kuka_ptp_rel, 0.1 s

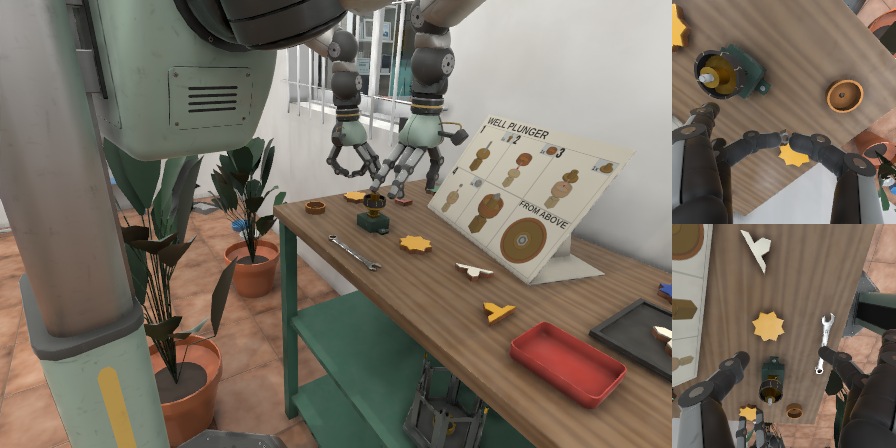R joints 114 26 -121 114 -64 12 -5, 475 -122 159, 0 0 -100, -100 1 0, 80, tips 0 -50 145, 23 102 129, 0 48 147, -23 102 129. L joints 106 29 -122 103 -57 7 97, 531 129 106, 4 -10 -99, -41 91 -11, 7, tips 0 15 128, 23 -79 145, 0 -10 130, -23 -77 145. Torso joints 800. Base. Camera -138 -559 401, 61 68 -41, 75 -66 4

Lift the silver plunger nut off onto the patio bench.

R: PTP_REL {A1 -0.97, A2 -4.04, A3 -0.10, A4 -3.44, A5 0.98, A6 0.65, A7 0.95}
R: GRIP(79.3)
L: PTP_REL {A1 0.53, A2 1.51, A3 -2.69, A4 -1.16, A5 2.21, A6 2.30, A7 -13.79}
L: GRIP(0.0)
